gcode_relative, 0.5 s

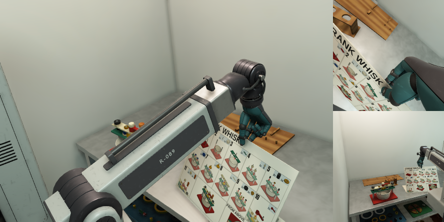R 558 38 1115, -48 -6 -88, 87 11 -48, 0, tips 16 39 122, 22 52 120, 6 50 123, -8 29 64, -17 31 56. Base. Camera -44 -593 1701, 42 78 -47, 84 -53 -11

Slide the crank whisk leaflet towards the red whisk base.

G91 G1 X1.3 Y-7.2 Z0.0 A-0.3 B0.0 C-3.9 S0.0
M100 (thumb) -1.5 -18.2 9.5
M100 (index) 1.1 7.0 2.7
M100 (middle) 1.1 10.5 6.7
